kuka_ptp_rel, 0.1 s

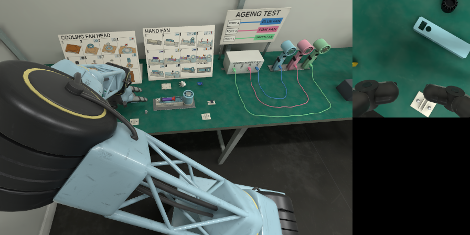R joints -94 45 -53 109 68 37 48, 478 590 109, 20 29 -94, 70 -72 -7, 30, tips 0 -28 158, 30 124 157, 0 25 160, -30 125 157. Torso joints 458. Camera 9 216 796, 54 10 -83, 18 -98 0

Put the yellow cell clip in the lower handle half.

PTP_REL {A1 -1.45, A2 1.37, A3 -0.89, A4 -1.69, A5 -1.12, A6 1.45, A7 6.83}
GRIP(30.2)
